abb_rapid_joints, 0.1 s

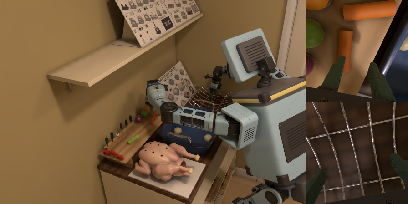R joints 125 20 -117 63 -71 66 7, 657 -170 88, 12 7 -99, 50 -86 0, 110. L joints 116 41 -86 62 -90 95 -33, 624 369 150, 0 -1 -100, -80 -60 1, 40. Torso joints 427. Base. Camera -703 1115 1097, 76 -42 -49, -52 -85 -7
T_ROB_R: MoveAbsJ [125.0,20.3,-117.1,62.7,-71.0,66.3,7.4], vmax, fine, tool0;
T_ROB_R: g_MoveTo 110.0;
T_ROB_L: MoveAbsJ [116.3,41.5,-86.2,61.8,-90.4,94.8,-32.8], vmax, fine, tool0;
T_ROB_L: g_MoveTo 40.2;
Set_torso [426.9];
Set_base [0.0,0.0,0.0];

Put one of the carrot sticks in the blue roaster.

T_ROB_R: MoveAbsJ [125.1,20.4,-117.1,62.8,-71.0,66.3,7.4], vmax, fine, tool0;
T_ROB_L: MoveAbsJ [116.9,38.8,-86.2,54.0,-91.0,94.7,-32.1], vmax, fine, tool0;
Set_base [0.1,-0.1,0.0];
